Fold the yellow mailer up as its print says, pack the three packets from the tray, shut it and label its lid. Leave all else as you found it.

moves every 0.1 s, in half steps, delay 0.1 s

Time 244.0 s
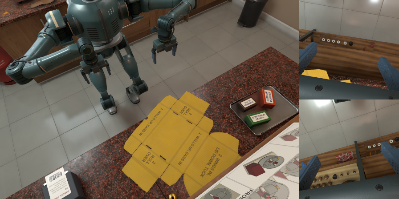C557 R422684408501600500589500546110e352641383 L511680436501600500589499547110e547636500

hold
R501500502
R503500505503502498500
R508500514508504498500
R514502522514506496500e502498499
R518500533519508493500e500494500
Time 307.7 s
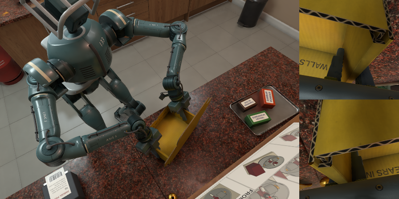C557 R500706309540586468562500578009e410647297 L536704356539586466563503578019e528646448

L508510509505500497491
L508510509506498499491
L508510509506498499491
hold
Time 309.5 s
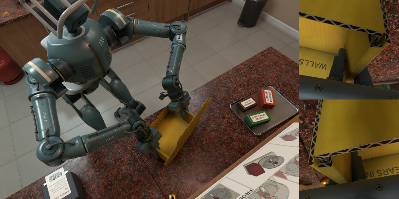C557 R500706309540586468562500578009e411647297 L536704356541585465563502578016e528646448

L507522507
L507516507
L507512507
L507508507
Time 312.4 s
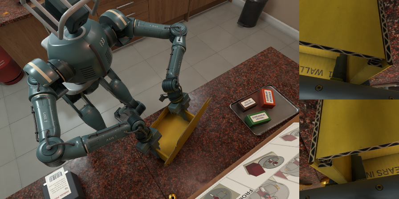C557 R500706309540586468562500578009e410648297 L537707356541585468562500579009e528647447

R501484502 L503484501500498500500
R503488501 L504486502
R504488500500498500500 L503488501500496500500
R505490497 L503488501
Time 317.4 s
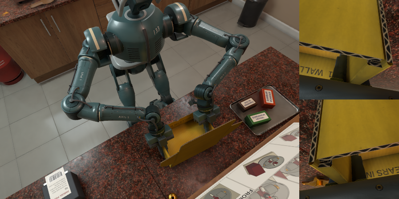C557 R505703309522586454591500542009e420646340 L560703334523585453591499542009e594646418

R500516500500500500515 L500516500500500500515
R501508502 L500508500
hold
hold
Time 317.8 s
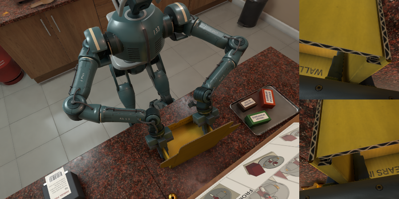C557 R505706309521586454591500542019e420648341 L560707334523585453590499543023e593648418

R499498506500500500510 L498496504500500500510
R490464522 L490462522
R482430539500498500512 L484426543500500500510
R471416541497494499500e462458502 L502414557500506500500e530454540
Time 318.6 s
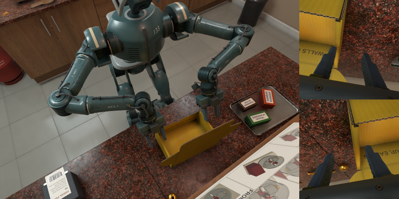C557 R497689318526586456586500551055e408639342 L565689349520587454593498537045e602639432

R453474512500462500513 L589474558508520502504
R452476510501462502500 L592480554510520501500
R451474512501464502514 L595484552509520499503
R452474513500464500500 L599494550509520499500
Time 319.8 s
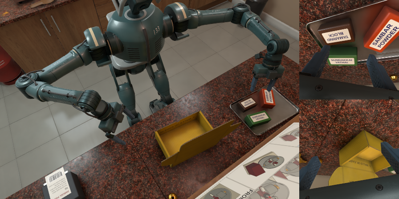C557 R468673327549586488525500597110e373638362 L628684382499595467600499493067e609639472

L593506541507518500500
L556504526504512500500
L520502509
hold
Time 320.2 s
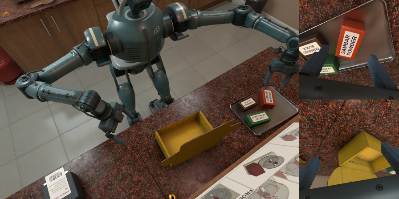C557 R468672327549586488525500597110e373638362 L646686390494596473598501481071e609640468

hold
hold
hold
hold
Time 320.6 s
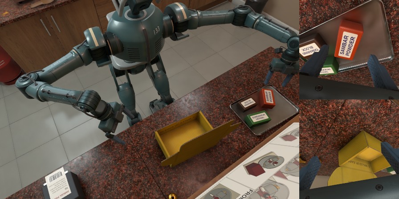C557 R468673327549587488525500597110e373638362 L646686390494596473598500480071e609640468

hold
R501500502
hold
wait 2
L494534483500502500500
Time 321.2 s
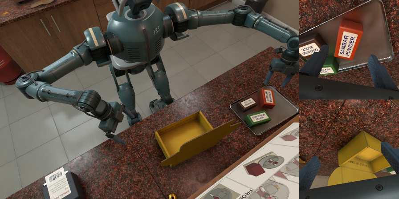C557 R468673327549587488525500597110e373638362 L646686390495596473598500480071e609640468

L489566467500504500500
L490570469
L494556478
L495548484e501506486
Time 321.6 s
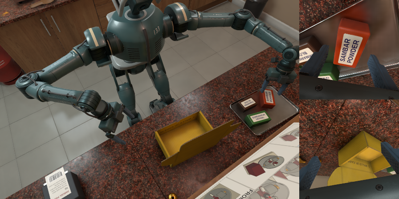C557 R468673327549587488525500597110e373638362 L644699384494596473598500479071e609643463

L496546486
L498526492
hold
hold
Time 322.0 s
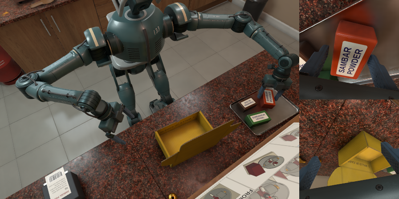C557 R468673327549587488525500597110e373638362 L644705382494596473598500478071e609644461

L500500500500500500478
hold
hold
hold
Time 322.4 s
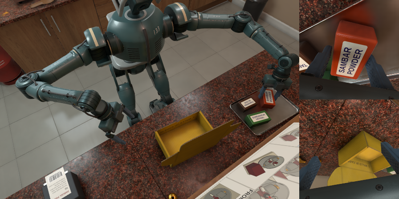C557 R468673327549587488525500597110e373638362 L644705382494596473598500479057e609644461

hold
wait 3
L499452498
L491410496
L462408484500496500500
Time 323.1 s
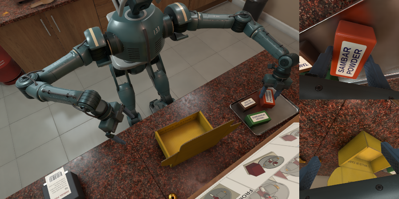C557 R468673327549587488525500597110e373638362 L643698382494596473598500479054e609642462

L430438470500490500500
L410464461500488500500
L401480458500486500500e499490491
L398486457501486502500e498486482
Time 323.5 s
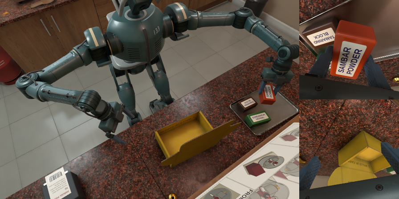C557 R468673327549587488525500597110e373638362 L631687377496596473599499485054e609640463

L397488455501486502500
L400488456501486502500
L400488456498486501500
L398488457498486501500
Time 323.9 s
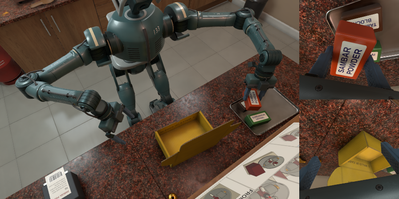C557 R468673327549587488525500597110e373638362 L606684366499596473600500497054e608637454

L400490456501486502500e488484442
L401492453501486502500e483484435
L401494450500486500500e477488425
L401500450500486500500e473488425
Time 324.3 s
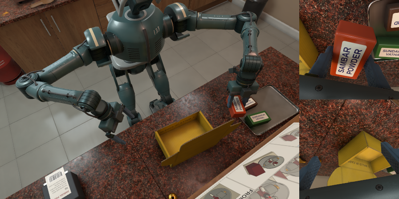C557 R468673327549587488525500597110e373638362 L587682357502596473600500506054e606635444

L400504449500486500500e465488420
L402502448500486500500e458488420
L404500447498486501500
L402502448499486503500
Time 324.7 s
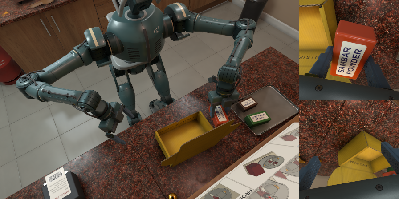C557 R468673327549587488525500597110e373639362 L563682344505596473598499518054e596632422

L403504449501486502500
L402504448500486500500
L404502447499486498500e424494430
L405502448500486500500e418494435
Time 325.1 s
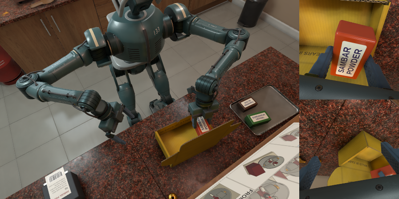C557 R468673327549587488525500597110e373638362 L544683334507596474596500527054e585632409

L403502449498486501500e407494437
L402504448498486501500
L410502452500488500500
L444502471500492500500
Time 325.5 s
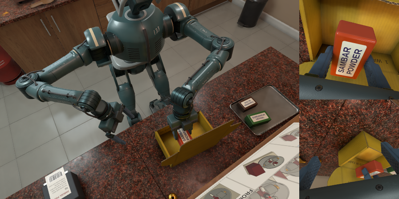C557 R468673327549587488525500597110e373638362 L523684322510596475593500537054e565631395

L482500490
hold
hold
L505536504
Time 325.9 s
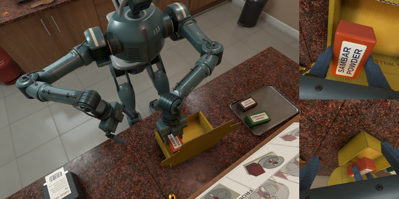C557 R468672327549587488525500597110e373638362 L516684319511596475591500541054e556632392

L508572509
L507580507
L504564502e506528501
L501552502e499520498
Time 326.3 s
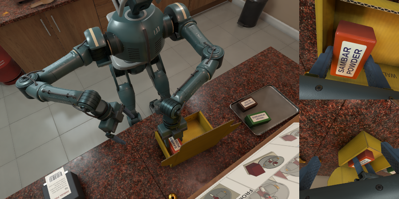C557 R468673327549587488525500597110e373638362 L517696320511596475591500541054e558638392

L500542500500500500510e499518498
L500526500500500500508
hold
hold
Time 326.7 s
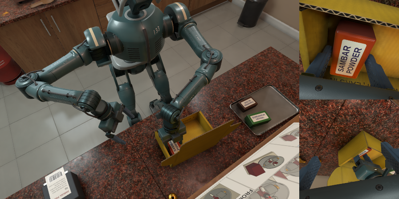C557 R468673327549587488525500597110e373638362 L518705320511596475591500541064e558642391

L500494500
L501466502
L504434502
L510416505500498500500
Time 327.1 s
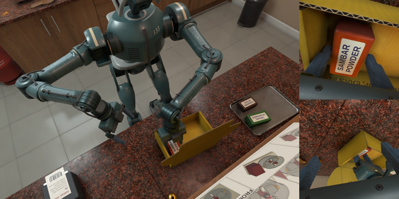C557 R468673327549587488525500597110e373638362 L517702320511596475591500541062e558641392

L521418511500492500500
L541446524500480500500e536464520
L560476536500468500500e549476526
L572492540500464500500e552486527
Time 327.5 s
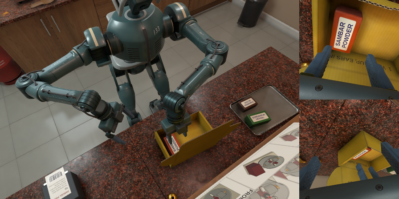C557 R468673327549586488525500597110e373638362 L522686323513596475588500547062e563632394

L572496540502464499503
L573496542502462499500
L573496542500462500500
L573496542500464500500
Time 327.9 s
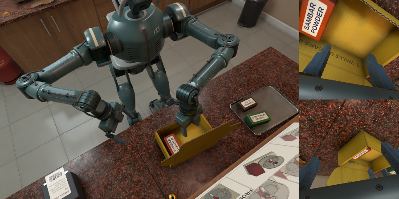C557 R468673327549586488525500597110e373638362 L538685332519596480572500570065e575630401

L573496542502464499500e545492538
L572496540503462501500e540490539
L572494540501462502503
L573494542500464500500
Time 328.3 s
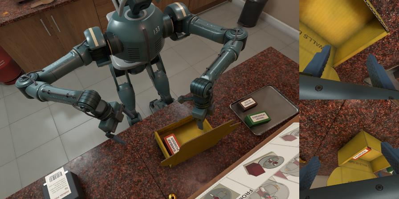C557 R468673327549586488525500597110e373638362 L554684341524596486550500587065e585629409

L571494543502464499500
L573496542502462499500
L572496540500462500500
L573496542500464500500e530496545
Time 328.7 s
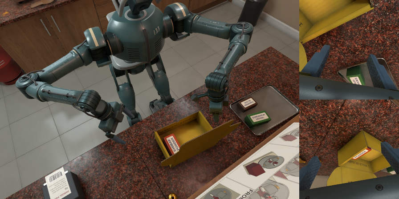C557 R468673327549586488525500597110e373638362 L569683350527596493524500597068e593629418

L573496542500464500500e527494544
L572500540502464499500
L572504538502464499503
L574510537500462500500
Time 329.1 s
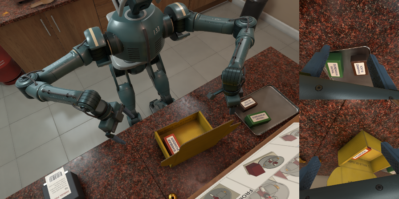C557 R468672327549586488525500597110e373638362 L585682359527596501496500600068e599629428

L575514534500462500500
L574520532500464500500
L567522529500466500500e511506526
L543514520500478500500
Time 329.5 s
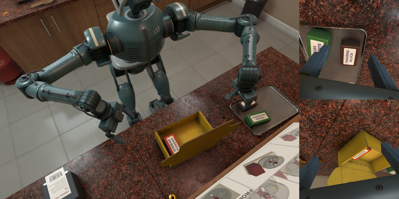C557 R468673327549586488525500597110e373638362 L603686368526596509466500594071e603632437

hold
L500500500
hold
hold
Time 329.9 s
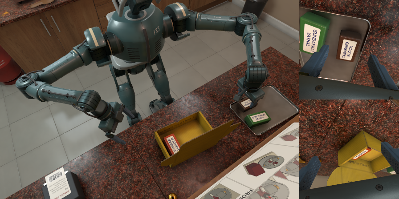C557 R468673327549587488525500597110e373638362 L607687370525596511460500591071e604632438

hold
L499500498
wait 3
L518520510
L538542519500498500500
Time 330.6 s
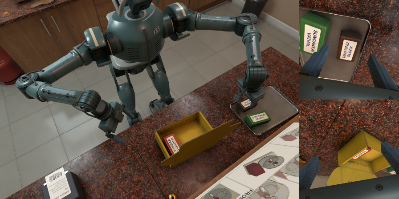C557 R468673327549587488525500597110e373638362 L606687370525596511460500592071e604632438

L544552522
L537548517
L526544512
L517540508
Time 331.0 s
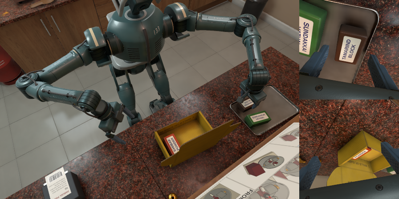C557 R468673327549587488525500597110e373638362 L614697374525596511459500591071e606636442

L512538504
L509534504
L507522503
hold
